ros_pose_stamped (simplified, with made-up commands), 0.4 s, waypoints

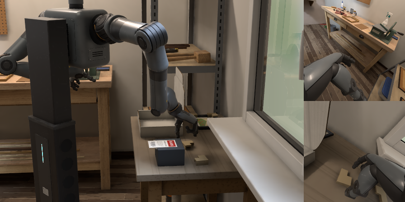R 295 -441 67, 8 10 -99, 77 -64 0, 42, tips 16 7 124, 27 86 125, 6 44 74, -13 40 67. L 298 297 188, 74 -1 -68, 26 -92 30, 96, tips 17 13 122, 29 -106 123, 6 -107 125, -18 -107 121. Base. Camera -1017 -1499 699, 69 67 -27, 70 -72 0
right_pose: {position: {x: 0.2949, y: -0.4410, z: 0.0672}, orientation: {x: -0.904, y: -0.422, z: -0.058, w: 0.026}}
right_gripper: {position: 0.0416}
right_thumb: {thumb_x: 0.0164, thumb_y: 0.0066, thumb_z: 0.1241}
right_index: {index_x: 0.0271, index_y: 0.0855, index_z: 0.1253}
right_middle: {middle_x: 0.0056, middle_y: 0.0438, middle_z: 0.0745}
right_ring: {ring_x: -0.0131, ring_y: 0.0404, ring_z: 0.0665}
left_pose: {position: {x: 0.2977, y: 0.2968, z: 0.1881}, orientation: {x: 0.897, y: 0.182, z: 0.393, w: 0.087}}
left_gripper: {position: 0.0960}
left_thumb: {thumb_x: 0.0168, thumb_y: 0.0126, thumb_z: 0.1220}
left_index: {index_x: 0.0291, index_y: -0.1060, index_z: 0.1235}
left_middle: {middle_x: 0.0056, middle_y: -0.1069, middle_z: 0.1246}
left_ring: {ring_x: -0.0180, ring_y: -0.1070, ring_z: 0.1210}
base: {forward: 0.0000, left: 0.0000, turn_left: 0.000}

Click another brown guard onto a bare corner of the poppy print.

right_pose: {position: {x: 0.2793, y: -0.4620, z: 0.0684}, orientation: {x: -0.921, y: -0.382, z: -0.080, w: 0.003}}
right_gripper: {position: 0.0418}
right_thumb: {thumb_x: 0.0165, thumb_y: 0.0064, thumb_z: 0.1241}
right_index: {index_x: 0.0269, index_y: 0.0857, index_z: 0.1253}
right_middle: {middle_x: 0.0056, middle_y: 0.0438, middle_z: 0.0746}
right_ring: {ring_x: -0.0131, ring_y: 0.0404, ring_z: 0.0666}
left_pose: {position: {x: 0.2978, y: 0.2966, z: 0.1884}, orientation: {x: 0.897, y: 0.182, z: 0.393, w: 0.087}}
